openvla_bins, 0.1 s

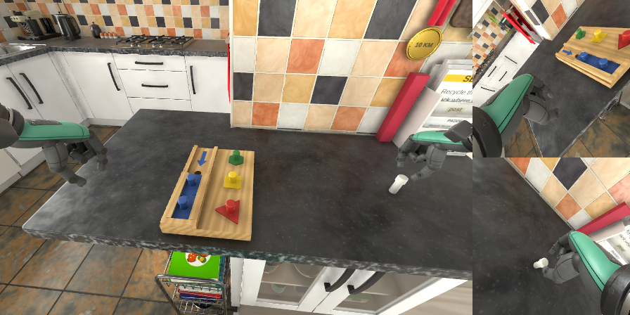R 427 30 490, -1 77 64, -9 -64 76, 18, tips 14 24 124, 15 70 125, 6 44 75, -10 40 66, -21 39 60. L -290 30 393, -1 76 65, -40 59 -70, 16, tips 15 -25 125, 15 -68 125, 7 -43 74, -10 -40 66, -21 -39 59. Base. Camera 413, 1 -77 -64

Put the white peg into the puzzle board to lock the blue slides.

127 133 132 128 128 128 43 129 130 128 128 126 128 128 128 128 128 128 128 128 128 128 128 128 128 128 128 128 39 128 128 128 128 128 128 128 128 128 128 128 128 128 128 128 128 128 128
